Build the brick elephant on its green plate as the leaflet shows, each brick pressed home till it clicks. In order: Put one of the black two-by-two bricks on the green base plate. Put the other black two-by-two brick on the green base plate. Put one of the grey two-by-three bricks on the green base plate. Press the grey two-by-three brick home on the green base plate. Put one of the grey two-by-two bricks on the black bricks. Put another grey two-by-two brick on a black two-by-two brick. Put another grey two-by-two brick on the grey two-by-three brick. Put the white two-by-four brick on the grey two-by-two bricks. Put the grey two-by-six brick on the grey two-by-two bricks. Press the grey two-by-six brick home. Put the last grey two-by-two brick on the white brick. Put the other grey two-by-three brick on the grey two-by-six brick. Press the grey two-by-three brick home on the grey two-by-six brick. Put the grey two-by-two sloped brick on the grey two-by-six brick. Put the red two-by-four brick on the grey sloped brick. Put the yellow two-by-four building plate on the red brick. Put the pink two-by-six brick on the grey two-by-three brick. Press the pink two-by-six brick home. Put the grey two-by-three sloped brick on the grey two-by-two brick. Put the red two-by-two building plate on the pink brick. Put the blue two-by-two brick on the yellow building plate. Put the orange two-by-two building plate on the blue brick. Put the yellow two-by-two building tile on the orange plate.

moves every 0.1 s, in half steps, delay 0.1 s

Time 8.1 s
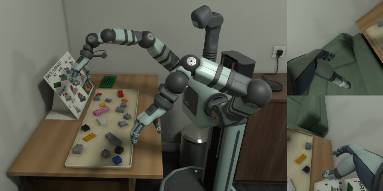C528 R426630526500600500432500427057t513504604i520572605m505575605r492534555e503594580 L505629423500600500590500544081t513510603i518411604m503411605r489410602e591593429

R499580501t500505500i500497500m500495500 L504556504
R503580503t500505500 L503536503
R503582503t499500500i500499500m500499500 L500516503
R503582503t500501500i500499500m500499500 L500506503
R503582503m500499500
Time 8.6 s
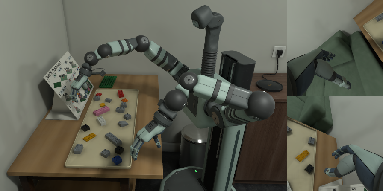C528 R424653526500600500433500425042t513512604i520567606m505568605r492534555e497601586 L505643423500600500590500544081t513510603i518411604m503411605r489410602e592599424

R503580503e475540515
R503580503
R503580503
R501578501
R501566501
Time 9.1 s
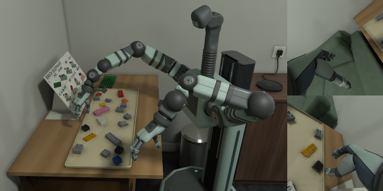C528 R424676526500600500433500425042t513512604i520566606m505567605r492534555e491610590 L505643423500600500590500544081t513510603i518411604m503411605r489410602e592599424

R503554503
R503534503
R501516501
hold
hold
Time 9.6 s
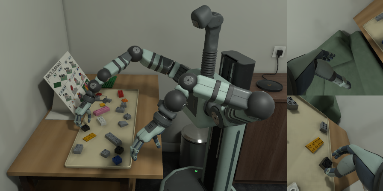C528 R424688526500600500433500425042t513512604i520566606m505567605r492534555e489616590 L505643423500600500590500544081t513510603i518411604m503411605r489410602e592599424

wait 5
R503498503 L503498503
L504496504
R503498503
hold
hold
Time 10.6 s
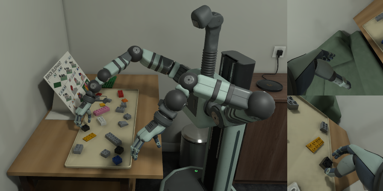C528 R424688526500600500433500425042t513512604i520566606m505567605r492534555e489616590 L505643423500600500590500544081t513510603i518411604m503411605r489410602e592599424

R503506503
R503514503
R503518503
R503514503
R506506505
